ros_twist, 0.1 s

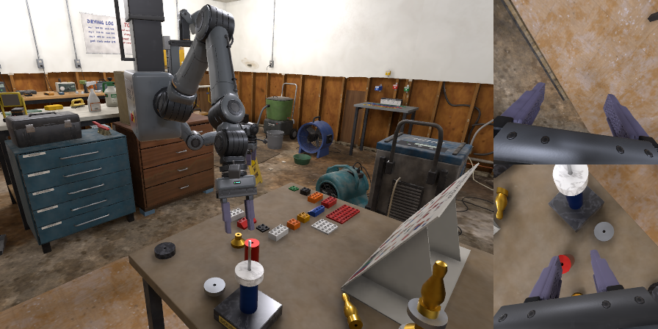R 51 -764 939, -8 -42 -90, -98 21 -1, 46. L 608 205 724, 1 -1 -100, -71 -70 0, 94. Base. Camera -221 -1316 1323, 44 83 -34, 89 -46 1

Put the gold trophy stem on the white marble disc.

right_twist: {linear: {x: 0.035, y: 0.098, z: -0.017}, angular: {x: 0.07, y: 0.02, z: -0.16}}
right_gripper: {position: 0.046}
left_twist: {linear: {x: 0.000, y: 0.000, z: 0.000}, angular: {x: 0.00, y: 0.00, z: 0.00}}
left_gripper: {position: 0.094}
cmd_vel: {linear: {x: 0.000, y: 0.000}, angular: {z: 0.00}}
